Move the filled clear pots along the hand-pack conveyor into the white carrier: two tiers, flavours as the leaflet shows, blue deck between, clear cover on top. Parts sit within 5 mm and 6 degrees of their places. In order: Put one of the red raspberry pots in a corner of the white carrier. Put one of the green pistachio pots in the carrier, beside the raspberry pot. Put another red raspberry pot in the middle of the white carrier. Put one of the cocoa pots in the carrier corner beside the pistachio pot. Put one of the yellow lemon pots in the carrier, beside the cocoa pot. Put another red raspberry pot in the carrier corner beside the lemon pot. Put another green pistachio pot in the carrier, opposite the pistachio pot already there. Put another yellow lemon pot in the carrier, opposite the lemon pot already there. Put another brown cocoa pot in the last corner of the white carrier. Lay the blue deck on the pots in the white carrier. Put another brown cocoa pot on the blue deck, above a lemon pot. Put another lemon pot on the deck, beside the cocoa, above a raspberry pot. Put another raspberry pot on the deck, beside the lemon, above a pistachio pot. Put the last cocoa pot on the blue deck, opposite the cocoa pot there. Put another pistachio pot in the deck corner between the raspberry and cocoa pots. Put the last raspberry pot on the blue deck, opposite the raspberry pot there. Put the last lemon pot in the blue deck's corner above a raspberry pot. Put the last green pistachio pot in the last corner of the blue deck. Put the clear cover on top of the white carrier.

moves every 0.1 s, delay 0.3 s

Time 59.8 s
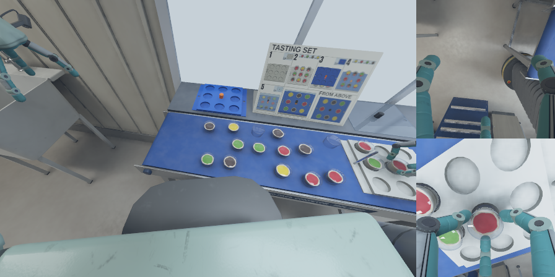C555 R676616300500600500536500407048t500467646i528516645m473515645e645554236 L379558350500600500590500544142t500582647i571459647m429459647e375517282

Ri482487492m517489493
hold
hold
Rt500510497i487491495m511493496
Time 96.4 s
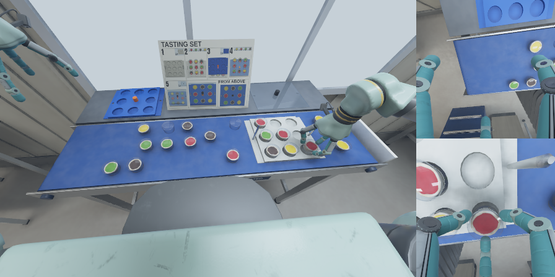C555 R604613322500600500581500441049t500467646i528516646m472516646e642548263 L379558350500600500590500544142t500582647i571459647m429459647e375516282

R500506499
R500506499
R500505499
R500504499
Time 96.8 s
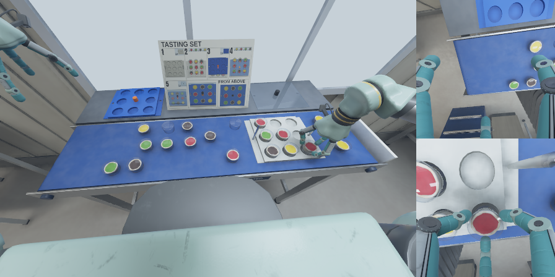C555 R604615322500600500581500441049t500467646i528516646m472516646e642549263 L379558350500600500590500544142t500582647i571459647m429459647e375516282

R500503499
hold
hold
hold
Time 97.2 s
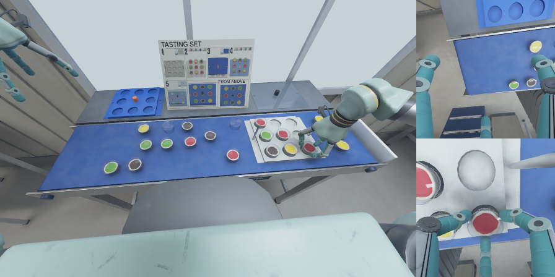C555 R604616322500600500581500441049t500467646i528516646m472516646e642549263 L379558350500600500590500544142t500582647i571459647m429459647e375516282

R500499499t500504499i494497499m505497499
Rt500501500i499500500m501500500
Rt500499500i501501500m499501500
R500498499t500497500i502501500m498501500
R500493499t500496500i503501500m497502500
R498487499t500493500i507503500m494503500
R491478499t500489500i510506500m490506500
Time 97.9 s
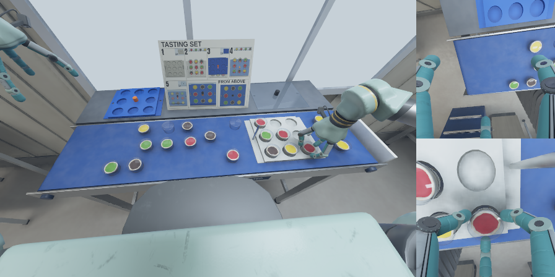C555 R604617322500600500581500441052t500466646i529517646m470517646e642549263 L379558350500600500590500544142t500582647i571459647m429459647e375516282

R481472498i509505500
R463473496e493488521
R447478494
R434486493t500499500
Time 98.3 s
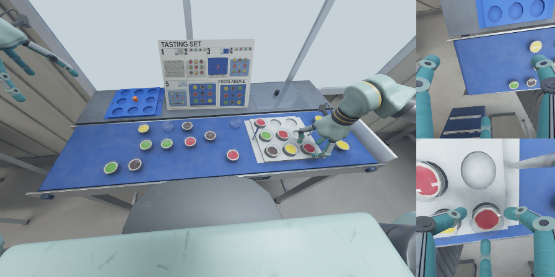C555 R601610322500600500581500441074t500455646i539522646m461522646e642548264 L379558350500600500590500544142t500582647i571459647m429459647e375517282

R428492493500500500500
R425497493
R424498494
R424500495
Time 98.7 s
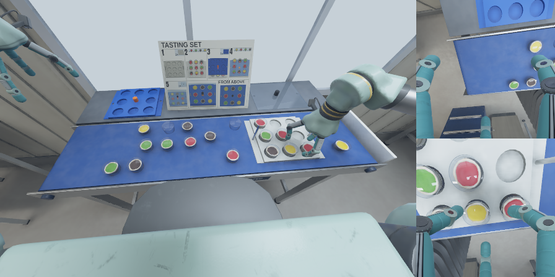C555 R584607321500600500581500441077t500454646i540523646m460523646e638545276 L379558350500600500590500544142t500582647i571459647m429459647e375517282

R423500496e447498566
R423500498
R423500499
R424500500
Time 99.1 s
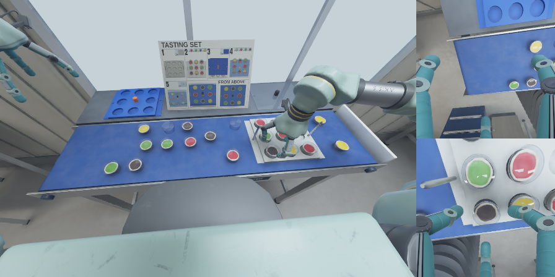C555 R557607320500600500581500441077t500453646i540523646m460523646e625544296 L379558350500600500590500544142t500582647i571459647m429459647e375517282

R424500501
R424500503
R425500504
R425501505
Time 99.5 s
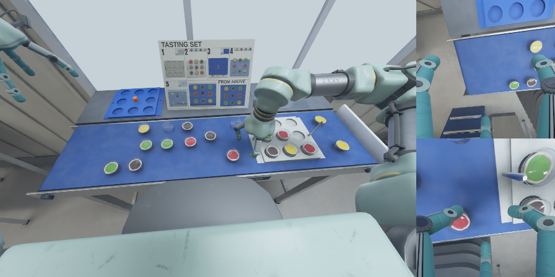C555 R536607321501600500581499441077t500453646i540523646m460523646e605544315 L379558350500600500590500544142t500582647i571459647m429459647e375517281

R425501506
R425500507
R425500508
R425500508
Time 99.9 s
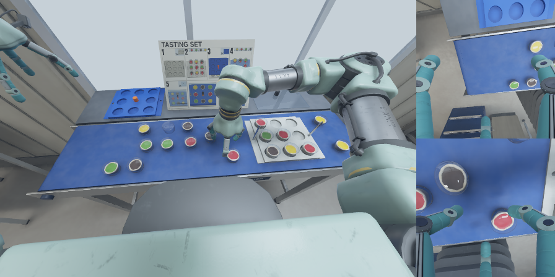C555 R512607324501600500581499441077t500453646i540523646m460523646e581545327 L379558350500600500590500544142t500582647i571459647m429459647e375517281

R425500508
R426500507
R428501507
R435503506
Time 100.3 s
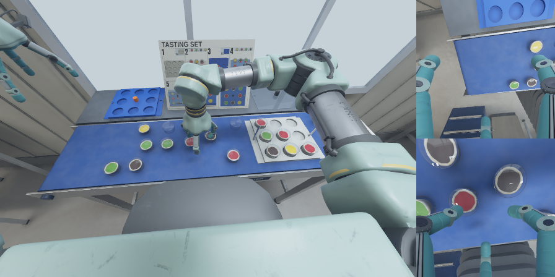C555 R485608328501600499581499441077t500453646i540523646m460523646e558545331 L379558350500600500590500544142t500582647i571459647m429459647e375517281

R445505505
R462508503501500501500
R477510502
R490508501
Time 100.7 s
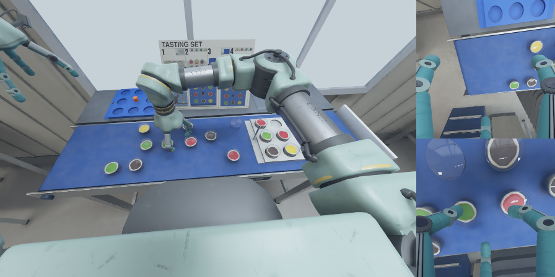C555 R467609330501600499581499441077t500453646i540523646m460523646e537546329 L379558350500600500590500544142t500582647i571459647m429459647e375517281

hold
hold
hold
hold
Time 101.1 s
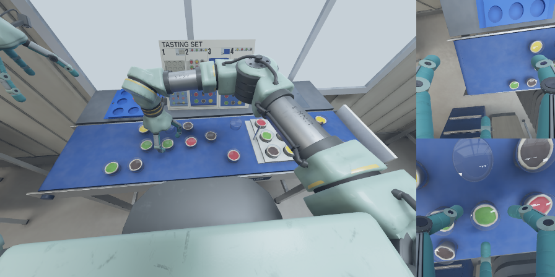C555 R461612331500600500581500441077t500453646i540523646m460523646e531548328 L380558350500600500590500544142t500582647i571459647m429459647e376516281

hold
hold
R503499499
hold
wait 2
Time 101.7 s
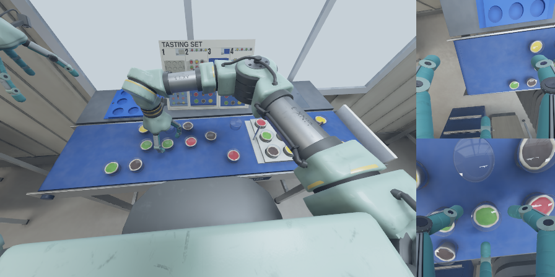C555 R460612331500600500581500441077t500453646i540523646m460523646e531548328 L379558350500600500590500544142t500582647i571459647m429459647e375516281

hold
R501505498t500508500i493496500m507496500
R502511498t500512500i490494500m510494500
R502516498t500512500i490494500m510494500
R502515499t500503500i496498500m503498500
